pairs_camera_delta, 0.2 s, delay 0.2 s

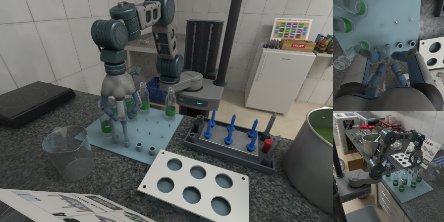R -152 17 577, -1 84 55, 23 54 -81, 30, tips 0 -24 158, 24 0 158, 0 25 158, -24 0 158. Base. Camera 484, 1 -84 -55

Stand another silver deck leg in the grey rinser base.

position x=-1 y=+28 z=+18 grip=-6 thumb thumb_x=+0 thumb_y=+6 thumb_z=+0 index index_x=-5 index_y=+0 index_z=+0 middle middle_x=+0 middle_y=-5 middle_z=+0 ring ring_x=+5 ring_y=+0 ring_z=+0 | base forward=+0 left=+0 turn_left=+0.0
